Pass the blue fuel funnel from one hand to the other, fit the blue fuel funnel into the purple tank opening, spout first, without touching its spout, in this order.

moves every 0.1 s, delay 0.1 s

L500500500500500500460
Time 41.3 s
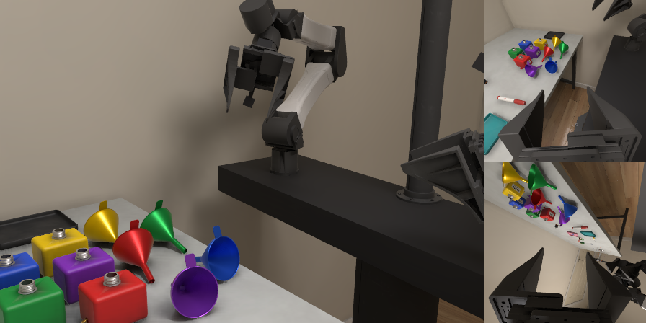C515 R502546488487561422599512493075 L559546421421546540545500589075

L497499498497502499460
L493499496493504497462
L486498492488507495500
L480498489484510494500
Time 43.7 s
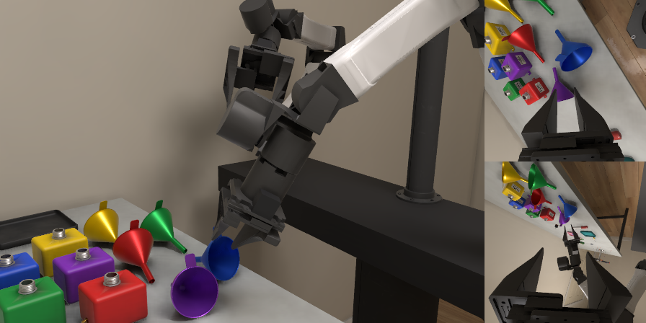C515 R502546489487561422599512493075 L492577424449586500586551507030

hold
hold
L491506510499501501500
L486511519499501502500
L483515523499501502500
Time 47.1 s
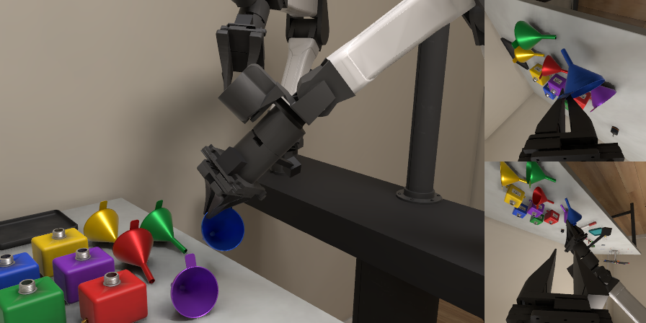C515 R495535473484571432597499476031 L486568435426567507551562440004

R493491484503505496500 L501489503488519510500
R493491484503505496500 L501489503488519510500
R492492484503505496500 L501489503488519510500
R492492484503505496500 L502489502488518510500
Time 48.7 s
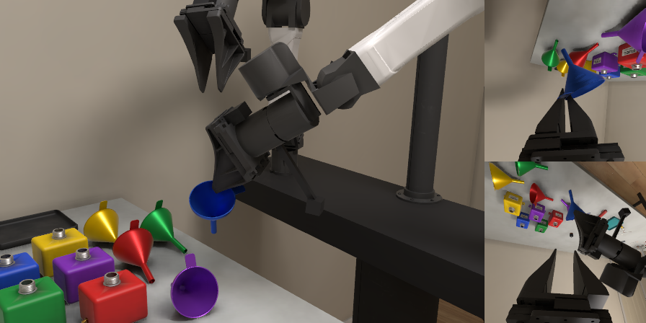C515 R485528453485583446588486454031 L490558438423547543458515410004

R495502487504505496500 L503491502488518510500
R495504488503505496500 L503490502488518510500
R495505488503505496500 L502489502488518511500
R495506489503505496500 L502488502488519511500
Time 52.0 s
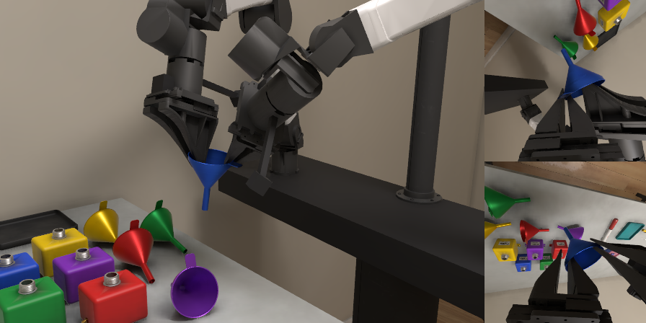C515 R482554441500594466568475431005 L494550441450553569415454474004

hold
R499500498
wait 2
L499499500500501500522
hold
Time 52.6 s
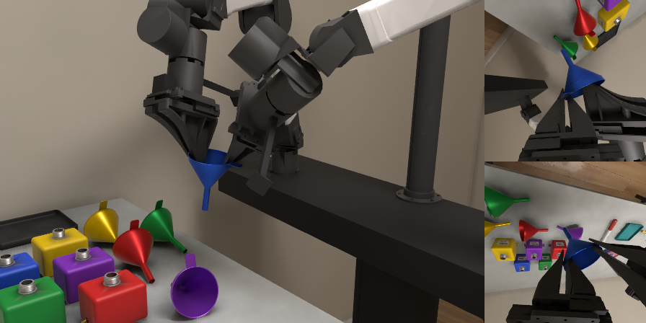C515 R482554441500594466568475431005 L494550441450553569415454474018

hold
hold
L503495499
L509487496
L520477493
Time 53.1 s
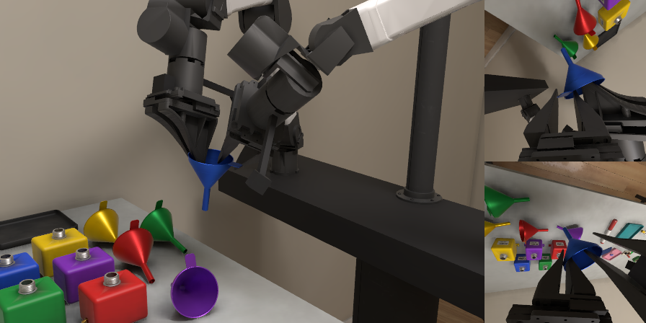C515 R482554441500594466568475431005 L495549440451553569415454475026

L530468488
R494499497500504500500 L541468486
R487496496499509500500 L550477486
R477494494498514499500 L546490490
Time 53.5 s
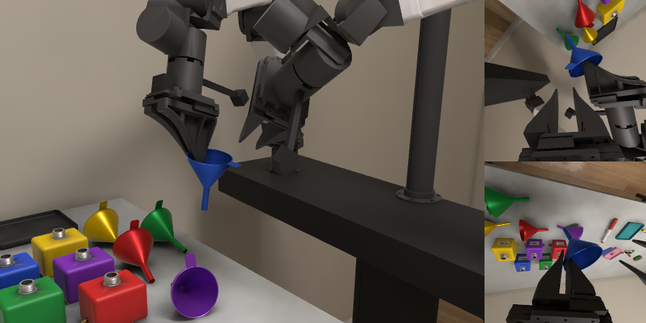C515 R480554441499594466565474428005 L507538436450553569415453475026

R466492493497518498500 L530498494
R456491491496521498500
R451493491496522498500 L505500499
R449495490495522498500
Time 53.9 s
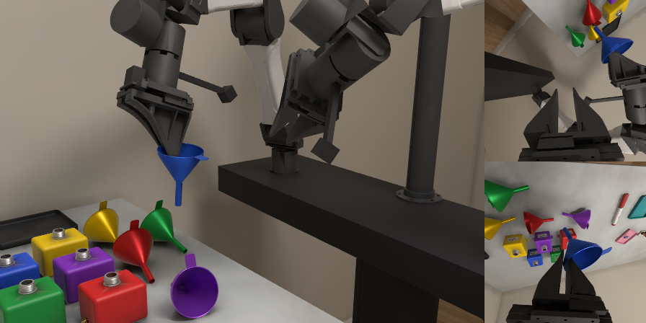C515 R468551438493593463547470417005 L514538435451553569415454475026

R448498489495522498500
R449501488495522499500
R451504488495523499500
R456510490494522499500
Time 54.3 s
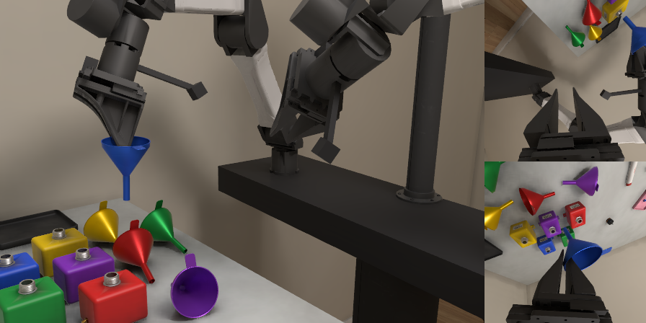C515 R451552435486591462523465409005 L514538435451553569415454475026

R462516492494522499500
R470517493495519499500
R480515494496515500500
R489516497498509499500
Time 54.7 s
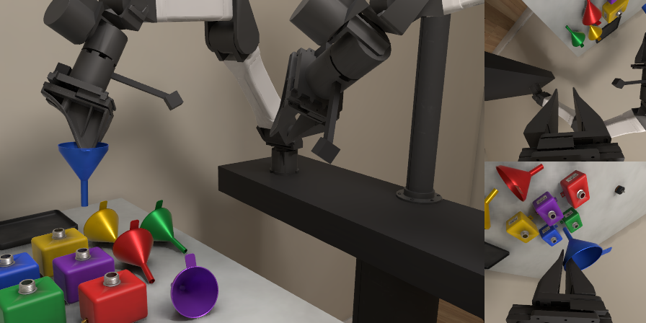C515 R441555432477589460502459409005 L514538435451553569415454475026

hold
hold
R499508502502502499500
hold
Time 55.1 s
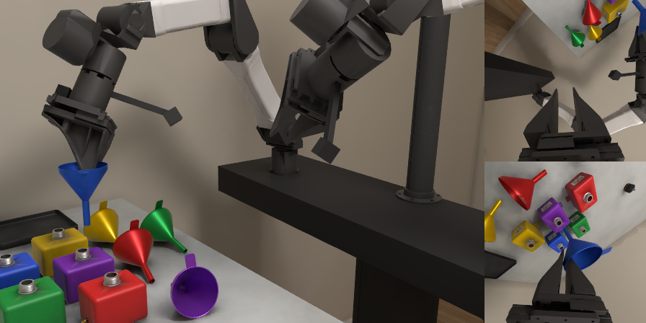C515 R441558432477589460499459409005 L514538435451553569415454475026

R497505502
R497508500
R497515497503500500500
R496518497505500500500
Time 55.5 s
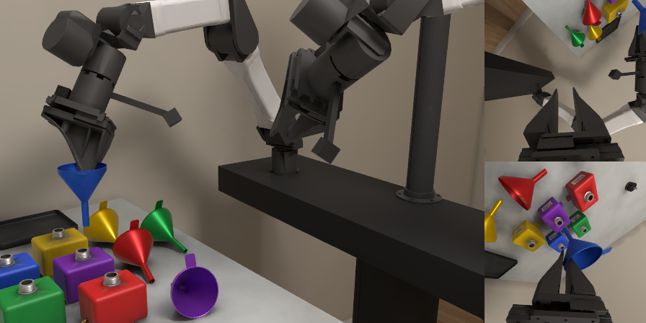C515 R440560431477589462498460408005 L514538435451553569415454475026

R495518496505500500500
R497512494503499501500
R497507493502499502500
R497505494
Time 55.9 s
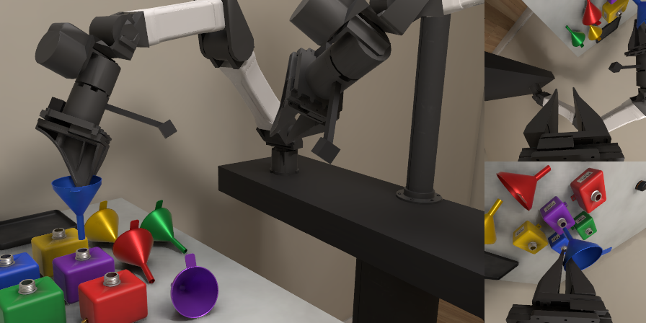C515 R440565431478592467498466406005 L514538435451553569415454475026

R497504495
hold
hold
R503512500
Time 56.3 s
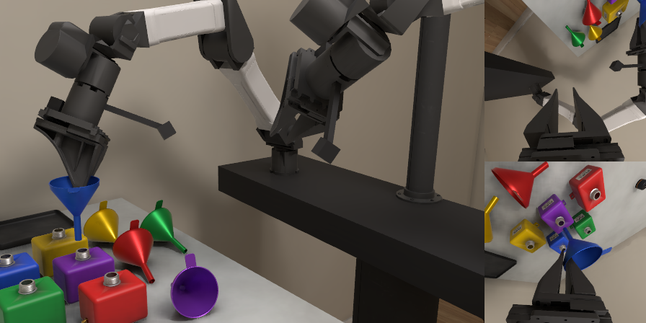C515 R438563430476591466499464407005 L514538435451553569415454475026

R505516501502499498500
R505513502
R503509500
R504510501
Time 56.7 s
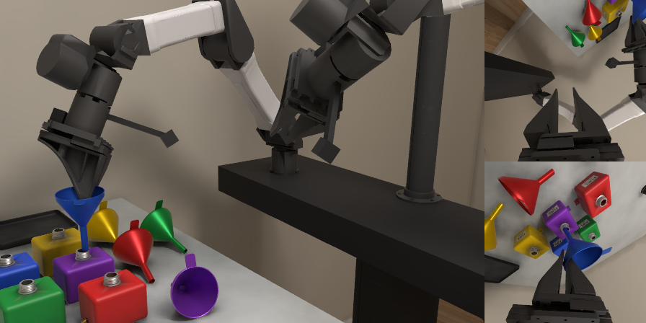C515 R439566430476591466499465406005 L514538435451553569415454475026

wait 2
R502506499
R500506498
R500507498
R501508498
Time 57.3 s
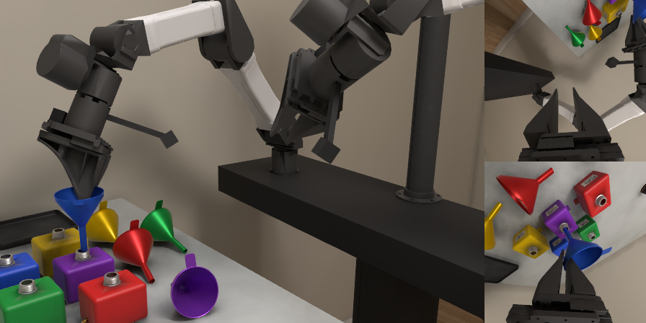C515 R439567430477591467499465406005 L514538435451553569415454475026

R501509499
hold
hold
hold
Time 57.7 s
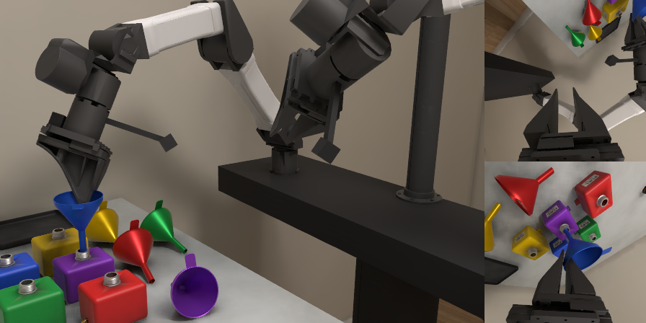C515 R439568430477591467499465406005 L514538435451553569415454475026

R502511499
R502518499500499500500
R502524500
R503525501
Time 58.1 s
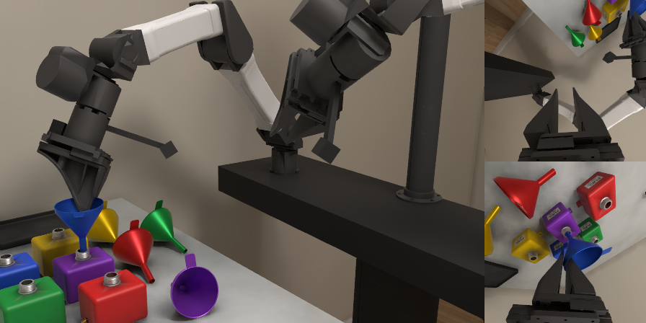C515 R438572429476590465499464407005 L514538435451553569415454475026

R505523502501500499500
R504521503
R504517503
R506514503503499497500
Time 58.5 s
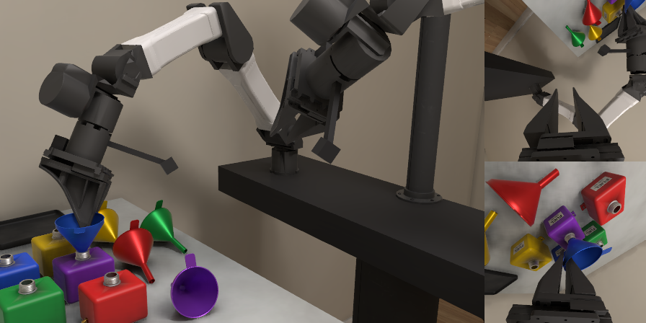C515 R439577430476591466499464407005 L514538435451553569415454475026

R505511502
hold
hold
R501505499501499500519
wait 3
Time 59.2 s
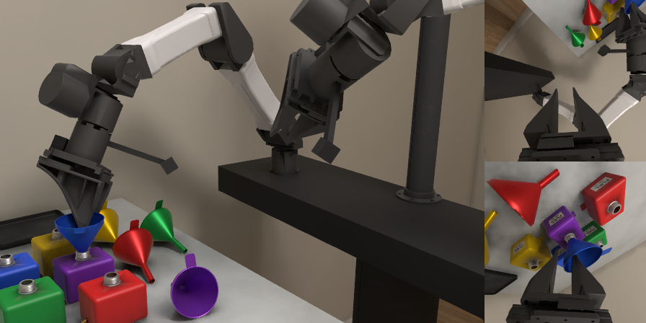C515 R439577430476591466499464407024 L514538435451553569415454475026

R501502500500500499508
R501491504
R504477509
R507461517
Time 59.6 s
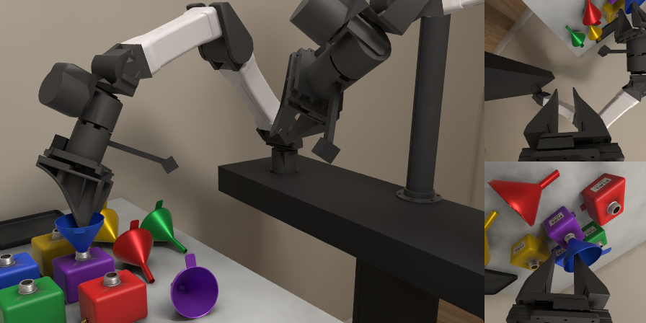C515 R439576431477591466499465406032 L514538435451553569415454475026

R510449526
R516450534
R523461540
R523481534
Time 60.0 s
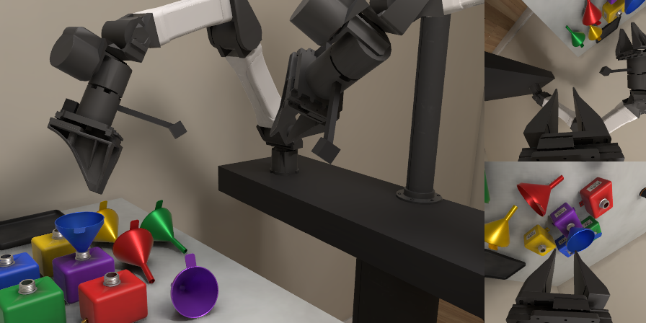C515 R444559440475590464500463407032 L514538435451553569415454475026

R516496521
hold
hold
hold
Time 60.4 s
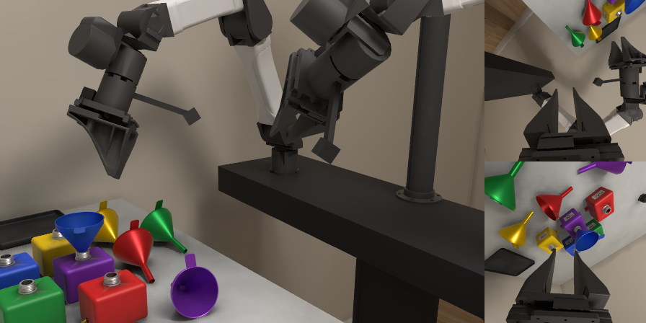C515 R447560445477591466499465406032 L514538435451553569415454475026

hold
hold
hold
hold
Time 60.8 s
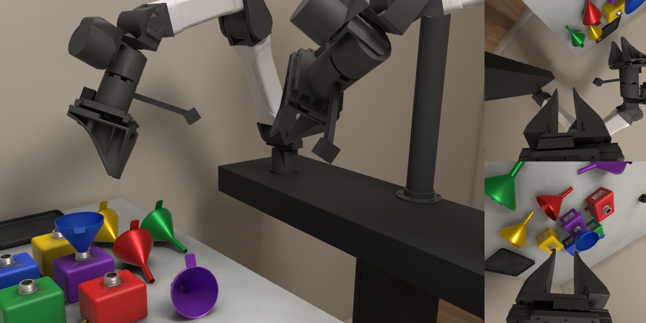C515 R448561446478592467498465406032 L514538435451553569415454475026

hold
hold
hold
hold
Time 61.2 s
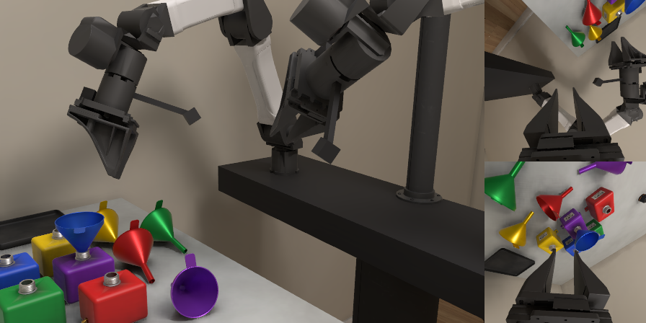C515 R448561446478592467498465406032 L514538435451553569415454475026

done
